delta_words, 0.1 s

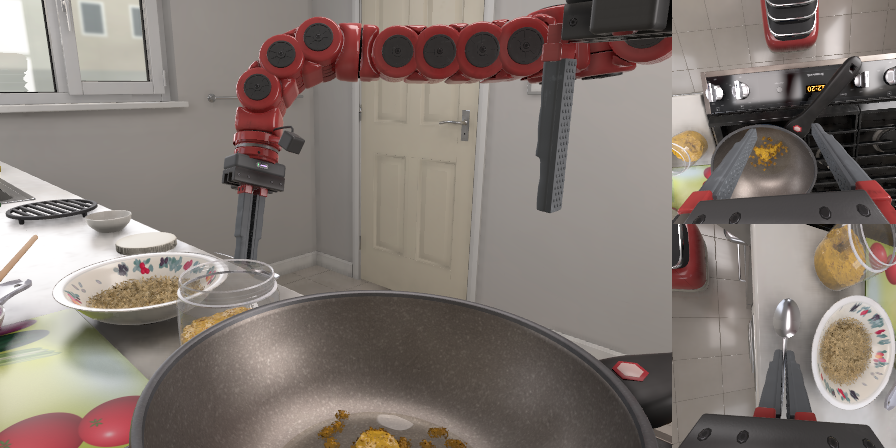R -129 223 674, -9 92 -39, -77 -31 -55, 5. L 178 70 307, 0 100 0, 68 0 -74, 80. Camera 1176, 0 26 97, 100 1 0

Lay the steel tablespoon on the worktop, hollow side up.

R down 16 away 2 tipaway 0 close 5 L right 1 tipaway 0
